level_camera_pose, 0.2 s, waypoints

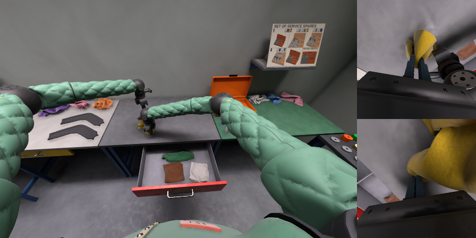R -220 766 613, 0 100 0, 22 0 97, 1. L -266 604 714, 0 100 0, 56 0 -83, 11. Base. Head -5 44. Camera 1580, 0 70 71, 100 0 0
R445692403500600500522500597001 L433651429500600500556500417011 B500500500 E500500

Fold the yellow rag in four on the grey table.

R446691404500600500523500597000 L434653431500600500556500417007 B499500500 E499500
